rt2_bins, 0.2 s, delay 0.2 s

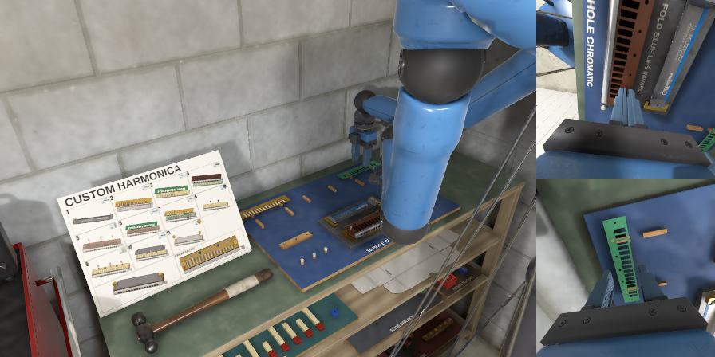R 640 -204 61, 0 0 -100, -100 1 0, 46. L 377 -64 63, 0 0 -100, 100 0 0, 3. Base. Camera -287 726 757, 74 -43 -51, -53 -85 -5

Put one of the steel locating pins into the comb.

0 128 128 128 128 128 128 131 128 128 128 128 128 128 223 128 128 128
